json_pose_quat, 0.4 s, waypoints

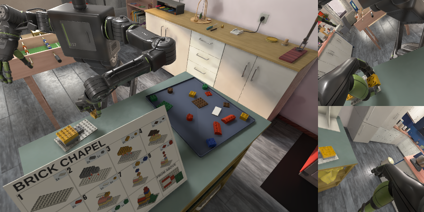R 379 -130 226, 0 0 -100, 100 0 0, 96, tips 15 -12 123, 21 106 124, 4 106 125, -13 107 122, -28 104 102. L 409 202 91, 0 0 -100, 41 91 0, 26, tips 15 -27 124, 23 -68 125, 7 -68 125, -10 -43 56, -22 -42 51. Base. Camera 859 588 626, -71 -16 -69, -22 98 1
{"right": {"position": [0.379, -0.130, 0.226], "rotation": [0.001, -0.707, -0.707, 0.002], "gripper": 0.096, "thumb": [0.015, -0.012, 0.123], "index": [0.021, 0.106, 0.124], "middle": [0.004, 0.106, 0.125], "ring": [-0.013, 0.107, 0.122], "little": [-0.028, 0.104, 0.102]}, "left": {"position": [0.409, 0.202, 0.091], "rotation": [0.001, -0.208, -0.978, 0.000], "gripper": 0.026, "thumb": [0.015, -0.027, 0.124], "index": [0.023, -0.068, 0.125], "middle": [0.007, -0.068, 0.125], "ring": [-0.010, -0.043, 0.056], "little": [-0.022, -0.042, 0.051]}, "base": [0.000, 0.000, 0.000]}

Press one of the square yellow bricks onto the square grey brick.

{"right": {"position": [0.379, -0.131, 0.226]}, "left": {"position": [0.457, 0.144, 0.075], "rotation": [-0.002, -0.222, -0.975, -0.001], "gripper": 0.012, "thumb": [0.016, -0.044, 0.119], "index": [0.022, -0.060, 0.123], "middle": [0.006, -0.060, 0.122], "little": [-0.021, -0.041, 0.052]}}
